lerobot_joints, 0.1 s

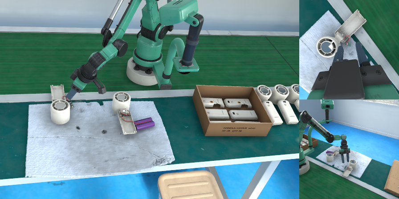R joints -47 26 135 -27 88 76, 290 188 80, 35 -29 -89, -50 -86 8, 32. Camera 348 1060 833, -26 -71 -65, -96 22 15
{"j1.pos": -46.6, "j2.pos": 26.4, "j3.pos": 135.2, "j4.pos": -27.2, "j5.pos": 88.3, "j6.pos": 76.1, "grip.pos": 42}

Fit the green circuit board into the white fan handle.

{"j1.pos": -49.6, "j2.pos": 28.9, "j3.pos": 138.8, "j4.pos": -32.1, "j5.pos": 89.6, "j6.pos": 87.6, "grip.pos": 42}
